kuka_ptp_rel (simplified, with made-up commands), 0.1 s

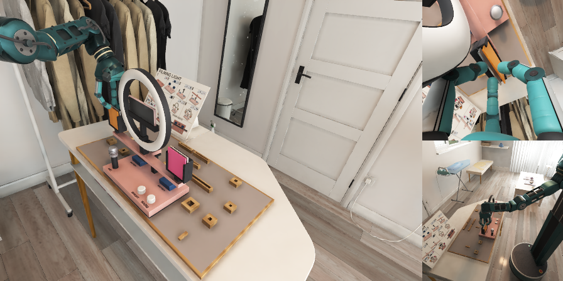R joints -9 58 41 -41 -101 -93, 643 15 266, -3 -1 -100, -7 100 -1, 20, tips 0 -18 152, 15 9 152, -16 9 152. Torso joints 811. Base. Camera 26 -523 595, 84 21 -51, 31 -94 11

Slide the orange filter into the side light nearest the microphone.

PTP_REL {A1 0.00, A2 0.07, A3 0.70, A4 -0.10, A5 -0.58, A6 -0.51}
GRIP(19.9)
SET_middle({middle_x 1.2, middle_y 0.1, middle_z 0.0})
